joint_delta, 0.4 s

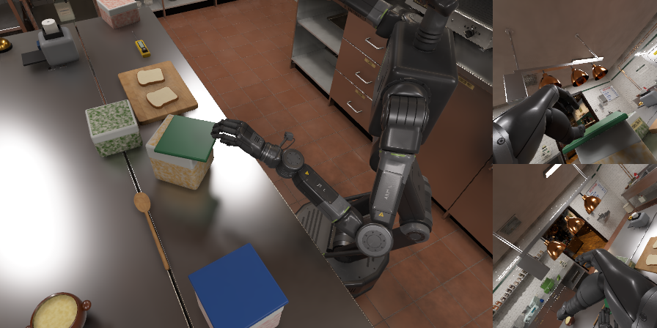R joints 104 20 -52 116 -135 69 -33, 376 106 620, 17 99 0, 99 -17 3, 96, tips 15 -12 123, 21 106 124, 4 106 125, -13 107 122, -28 104 102. L joints -7 40 -1 125 -45 -21 80, 488 307 222, 94 -3 -34, -34 1 -94, 34, tips 15 -22 124, 21 -70 125, 4 -72 125, -12 -72 122, -28 -75 109. Torso joints 376. Camera 190 996 956, 20 -62 -76, -95 -31 1

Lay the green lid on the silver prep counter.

R501498499499499501501500 L493207638417325789481503t500501500i500498500m499499500r500500500l500501500
